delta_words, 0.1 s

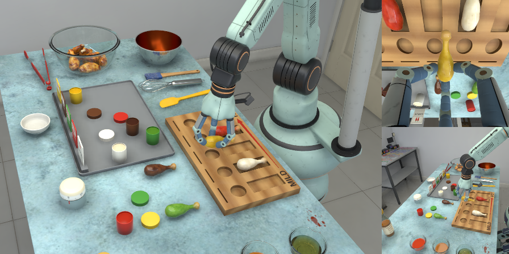R 109 767 952, -8 100 -4, -10 -5 -99, 30, tips 0 -23 146, 20 12 146, -20 12 146. Base. Camera 871, 4 61 79, 100 -7 0

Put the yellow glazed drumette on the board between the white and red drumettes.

R right 39 down 11 away 34 tipaway 0 close 15t500510496i487492494m511493495 B500500500
